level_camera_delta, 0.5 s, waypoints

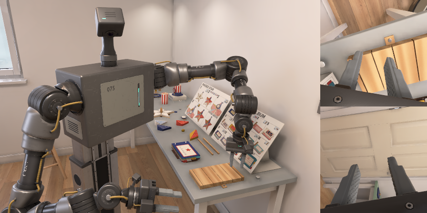R 56 535 592, 99 16 5, 15 -98 11, 43. L 350 602 904, -1 100 0, -97 -1 23, 34. Base. Camera 731, 0 34 94, 100 -1 0

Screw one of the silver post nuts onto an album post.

R500500499 L640555569500440499500 B500500500
